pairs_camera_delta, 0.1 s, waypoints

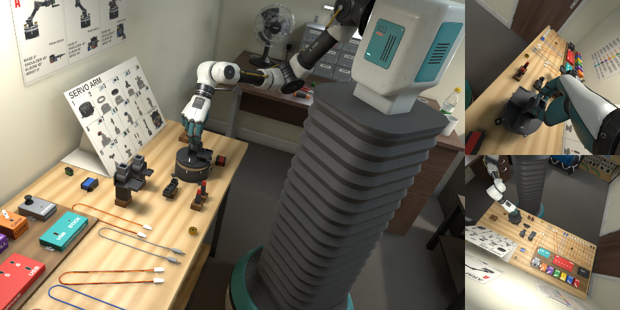R -121 -57 1165, -17 83 53, -27 48 -83, 21, tips 16 28 124, 24 64 125, 6 64 125, -10 43 56, -22 42 51. Base. Camera 758, 17 -82 -55

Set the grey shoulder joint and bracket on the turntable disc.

position x=+0 y=+1 z=+1 rotation rx=+0.7 ry=-0.2 rz=-0.1 grip=+10 thumb thumb_x=+0 thumb_y=-6 thumb_z=+0 index index_x=-1 index_y=+6 index_z=+0 middle middle_x=+0 middle_y=+6 middle_z=+0 ring ring_x=+0 ring_y=+0 ring_z=+1 little little_x=+1 little_y=-2 little_z=+2 | base forward=+0 left=+0 turn_left=+0.0
